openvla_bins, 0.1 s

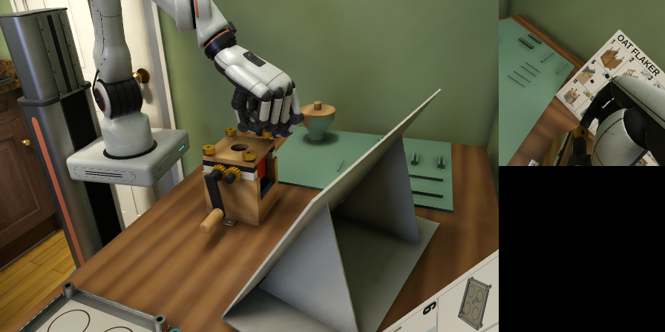R 39 -58 786, 5 89 46, 91 15 -39, 8, tips 25 45 154, 25 85 157, 9 64 89, -15 61 79, -31 60 72. Base. Camera 463, -6 -89 -46

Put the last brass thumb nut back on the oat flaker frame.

128 129 128 128 128 128 0 128 128 128 128 128 128 128 128 128 128 128 128 128 128 128 128 128 128
